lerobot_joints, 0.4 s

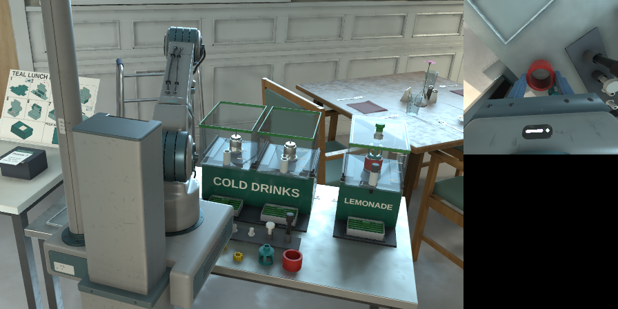R joints -16 57 2 137 6 -14 -51, 336 95 751, 0 1 -100, 89 -46 -1, 56. Torso joints 597. Base. Camera -857 -427 1620, 87 26 -42, 30 -95 3
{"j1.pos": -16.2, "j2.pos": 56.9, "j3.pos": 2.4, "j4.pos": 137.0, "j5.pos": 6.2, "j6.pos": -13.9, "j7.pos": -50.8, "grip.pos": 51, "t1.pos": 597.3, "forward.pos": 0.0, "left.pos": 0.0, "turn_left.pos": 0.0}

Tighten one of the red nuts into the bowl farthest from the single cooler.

{"j1.pos": -15.7, "j2.pos": 40.0, "j3.pos": 0.4, "j4.pos": 139.2, "j5.pos": 1.8, "j6.pos": 0.8, "j7.pos": -54.4, "grip.pos": 42, "t1.pos": 597.2, "forward.pos": 0.0, "left.pos": 0.0, "turn_left.pos": 0.0}
